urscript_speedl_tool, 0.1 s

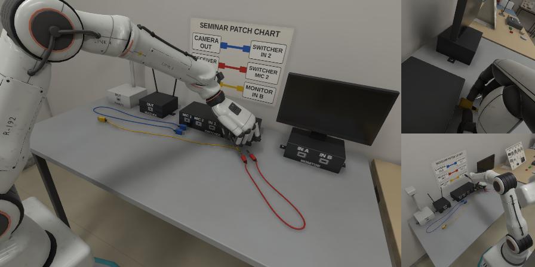R 171 446 697, 14 97 22, 87 -1 -50, 5, tips 24 48 154, 25 85 156, 9 64 90, -14 61 80, -31 59 72. Base. Camera 467, 3 51 86, 100 -6 0

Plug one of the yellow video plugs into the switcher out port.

speedl(in_tool([0.012, -0.010, 0.001, 0.00, 0.00, 0.00]), a=5)
rq_move(255)
set_thumb([0.004, 0.023, -0.016])
set_index([0.005, -0.021, -0.015])
set_middle([0.000, 0.000, 0.000])
set_ring([0.000, 0.000, 0.000])
set_little([0.000, 0.000, 0.000])
set_base([0.000, 0.000, 0.00])
